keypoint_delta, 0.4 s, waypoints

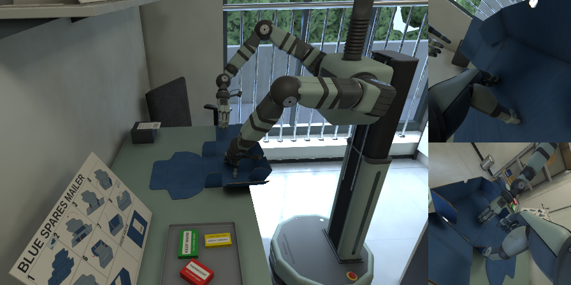R 35 542 1157, -10 99 -9, 6 -8 -100, 55, tips 13 6 105, 18 71 105, 3 75 105, -10 76 102. L 63 680 994, -11 99 2, 12 3 -99, 81, tips 13 10 103, 17 -82 106, 4 -88 106, -11 -90 102. Base. Camera 693, -1 48 88, 100 2 0

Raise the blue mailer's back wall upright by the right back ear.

R440529466493494495494505536t500510500i500490500m500489500r500488500 L501516498502496506505503479t499496500i502503500m500503502r500500500
